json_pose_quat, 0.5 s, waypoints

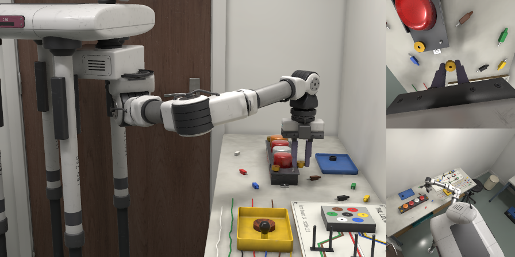R 734 40 942, 0 -2 -100, 96 27 0, 24. Base. Camera 906 -1405 1389, -31 92 -24, 95 32 0
{"arm": {"position": [0.734, 0.040, 0.942], "rotation": [0.004, 0.602, 0.798, -0.006], "gripper": 0.024}, "base": [0.000, 0.000, 0.000]}

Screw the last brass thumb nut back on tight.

{"arm": {"position": [0.720, 0.066, 0.957], "rotation": [0.000, 0.100, 0.995, -0.005], "gripper": 0.000}}
